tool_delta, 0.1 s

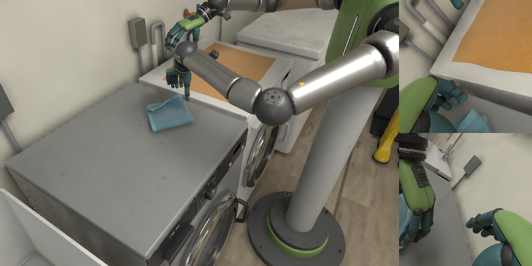R -59 447 1039, -29 94 -15, -78 -33 -53, 96, tips 15 -12 123, 21 106 124, 4 106 125, -13 107 122, -28 102 103. L -55 553 902, 0 100 0, 33 0 -94, 83, tips 15 3 124, 21 -95 126, 4 -94 126, -12 -94 122, -28 -95 107. Camera 634, 1 65 76, 100 -1 0

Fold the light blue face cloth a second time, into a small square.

Rt500500500i500500500m500500500r500500500 L498517465500500500513t499509499i500489499m500488500r500491500l500491496
